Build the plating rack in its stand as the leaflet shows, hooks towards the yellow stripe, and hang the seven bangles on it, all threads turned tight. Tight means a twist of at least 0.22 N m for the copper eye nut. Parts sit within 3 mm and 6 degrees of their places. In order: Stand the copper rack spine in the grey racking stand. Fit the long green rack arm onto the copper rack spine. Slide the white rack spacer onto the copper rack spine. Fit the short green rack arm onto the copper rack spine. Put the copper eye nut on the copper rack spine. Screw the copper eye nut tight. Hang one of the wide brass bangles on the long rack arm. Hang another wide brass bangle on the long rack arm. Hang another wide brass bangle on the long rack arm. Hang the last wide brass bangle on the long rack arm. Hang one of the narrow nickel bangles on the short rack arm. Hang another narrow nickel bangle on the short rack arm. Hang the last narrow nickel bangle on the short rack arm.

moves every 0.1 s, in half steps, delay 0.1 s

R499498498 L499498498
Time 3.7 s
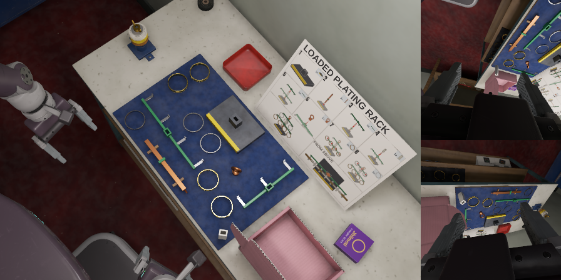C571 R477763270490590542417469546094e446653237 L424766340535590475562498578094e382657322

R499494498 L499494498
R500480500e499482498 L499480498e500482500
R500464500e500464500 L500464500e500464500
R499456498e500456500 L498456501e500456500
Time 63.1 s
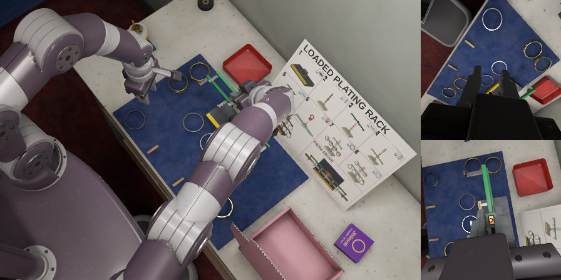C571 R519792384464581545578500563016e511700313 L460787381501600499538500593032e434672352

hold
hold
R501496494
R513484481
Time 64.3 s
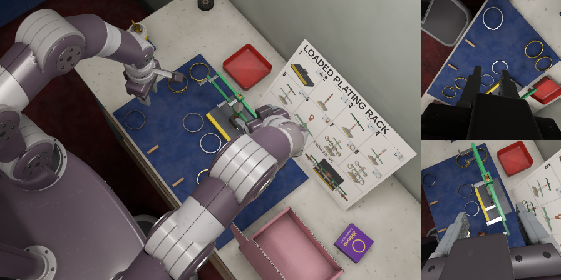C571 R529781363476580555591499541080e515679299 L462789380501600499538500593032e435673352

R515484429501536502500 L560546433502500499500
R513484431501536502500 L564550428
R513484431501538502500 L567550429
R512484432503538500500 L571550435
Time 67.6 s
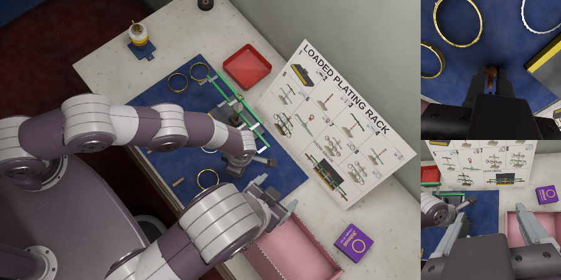C571 R541769313545573552575500434080e505659275 L521839344499600500539501592022e478728336

hold
L497498500500500500478
hold
hold
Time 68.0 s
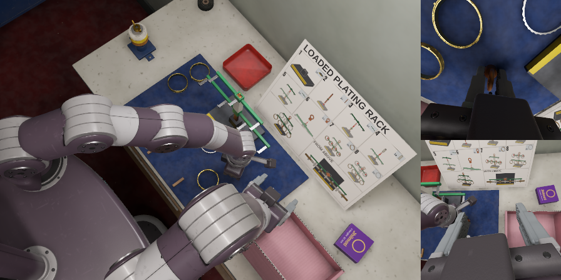C571 R541769313545573552575500434080e505659275 L521840344500600500539501592010e478729336

hold
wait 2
L497472500
L493442500
L475420503500496500500
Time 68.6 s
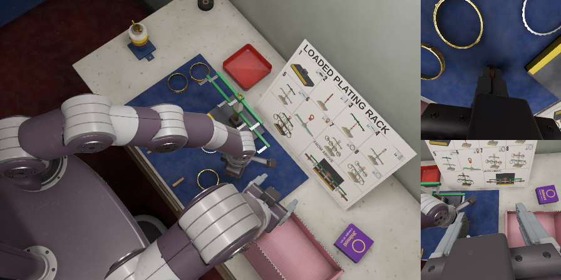C571 R541769313545573552576500434080e505659275 L521838344500600500539500592007e478726336

L455412506500492500500
L442408508500492500500
L438408514500492503500
Re499500498 L447408522500490503500e454416509
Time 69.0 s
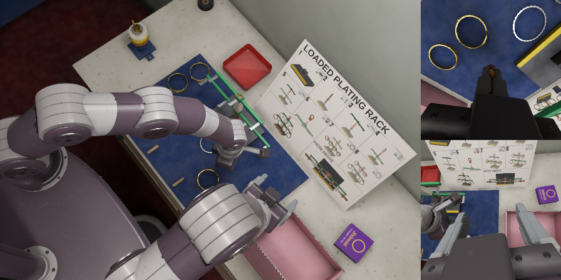C571 R541769313545573552576500434080e505659275 L514820345502600500536499593007e472706337

L459408532500490503500
R497498500 L481410549500490503500
L501414562500490503500
L518422571500490503500
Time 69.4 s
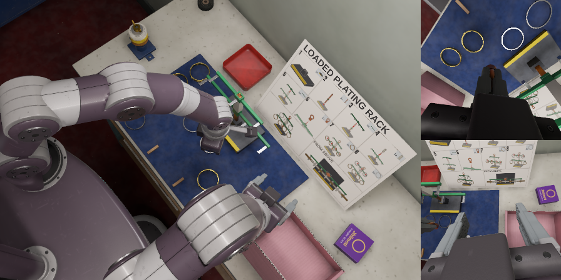C571 R541769313545573552576500434080e505659275 L506801352501600500529500596007e463689339

L529426576501490502500
L531428576501490502500
L532432573502492499500
L534446567502494499500
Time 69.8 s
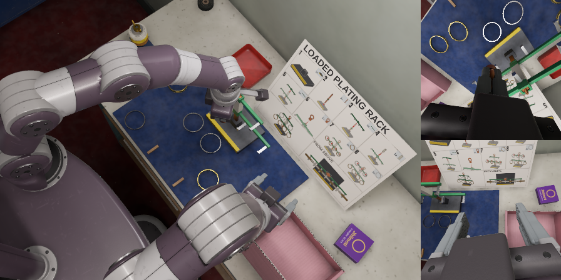C571 R541769313545573552576500434080e505659275 L511785368500600499522501598007e462684346

L538462559502494499500
L534480542
L525492527
L513498511
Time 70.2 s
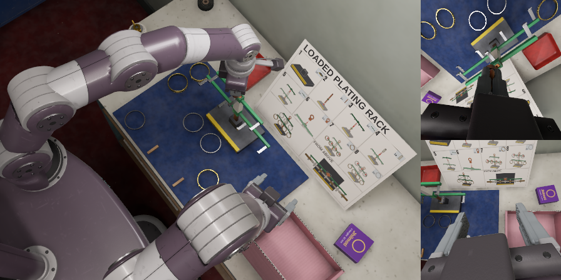C571 R541769313545573552575500434080e504659275 L520777380500600500518500598007e465687352

hold
L498496497500500500500
L496496498
hold
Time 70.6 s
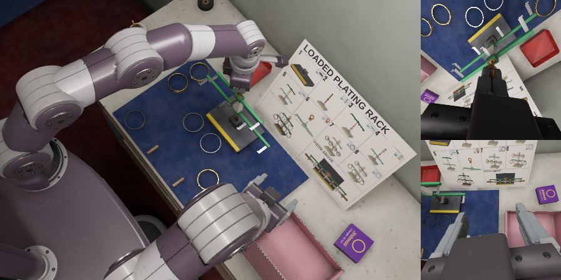C571 R541769313545573552575500434080e504659275 L522777382500600500518500598007e467686353

L498502501
L500516503
L498530504
L500528503
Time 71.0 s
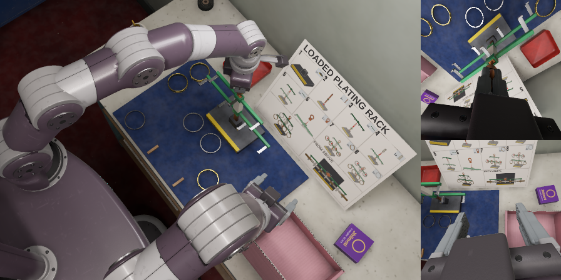C571 R541769313545573552575500434080e504659275 L522778382500600500518500598007e468687354

L498516501
L497508500
L496506498
hold
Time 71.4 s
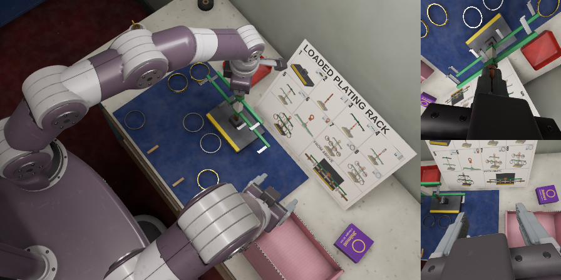C571 R541769313545573552575500434080e504659275 L522783383500600500518500598007e469690355

hold
hold
L499502498
L499506498500508500500
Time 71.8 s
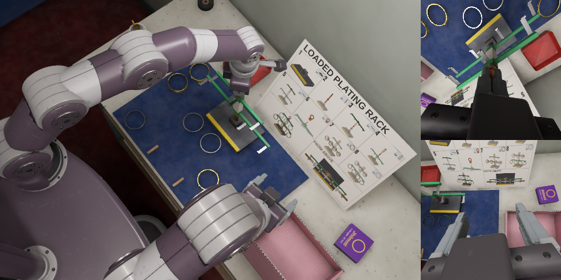C571 R541769313545573552575500434080e504659275 L522784383500600500518500598007e469691355

Re500500500 L499504498500542500500e511492504
L497502500500580500500
L497502500500600500500
L498502501500604500500
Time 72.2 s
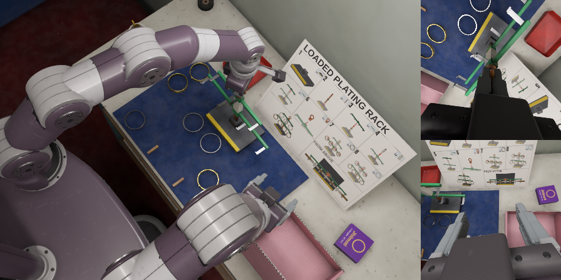C571 R541769313545573552575500434080e504659275 L522784383500600500555500584007e470689355

L498502501500604500500
L498502501500602500500
L499502498500602500500
L499502498500604500500
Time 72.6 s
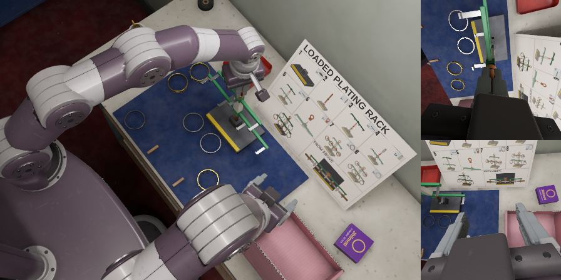C571 R541769313545573552575500434080e504659275 L522784383500600500598500522007e470690355

L499502498500604500500
L499502498500604500500
L499502498500604500500
L497502500500604500500
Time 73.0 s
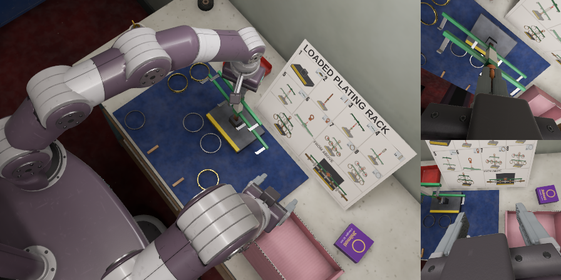C571 R541769313545573552575500434080e504659275 L522784383500600500585500447007e470690355

L497502500500602500500
L499502498500602500500
L499502498500604500500
L497502500500604500500
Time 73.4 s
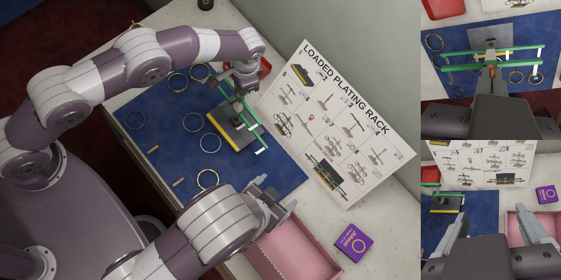C571 R541769313545573552575500434080e504659275 L522784382500600500525500403007e470690355

L496502498500604500500
L496502498500604500500
L496502498500602500500
L497502500500602500500
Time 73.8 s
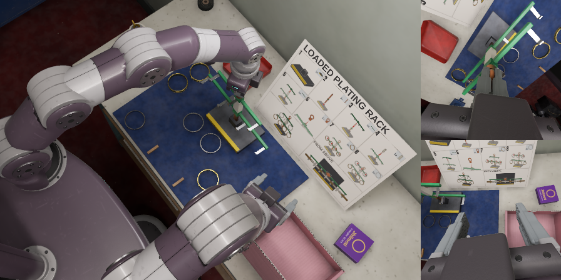C571 R541769313545573552575500434080e504659275 L522784382500600500450500413007e470689355

L497502500500604500500
L497502500500604500500
L496502498502604499500
L496502498502604499500
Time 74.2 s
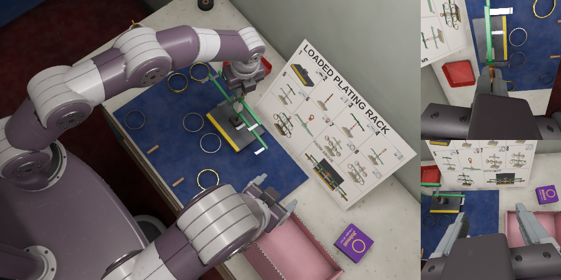C571 R541769313545573552575500434080e504659275 L522784382500600499404500473007e470690355

L497502500500602500500
L498502501500596500500
L497502500500560500500
L497502500502522499500
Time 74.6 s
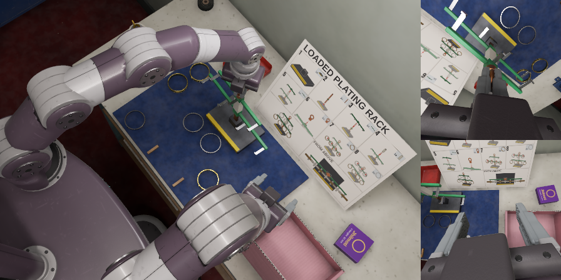C571 R541769313545573552575500434080e504659275 L522784382500600500409500542007e470689355

hold
hold
L498502501500500500539
hold
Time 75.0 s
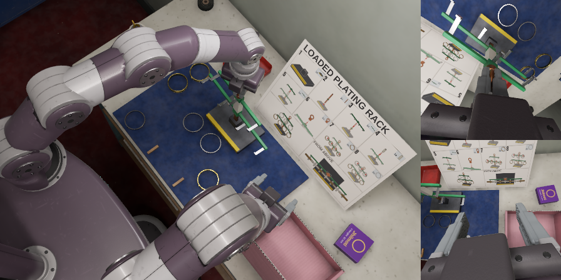C571 R541769313545573552575500434080e504659275 L522784382500600500411500546009e470689355

hold
L497496500
hold
hold
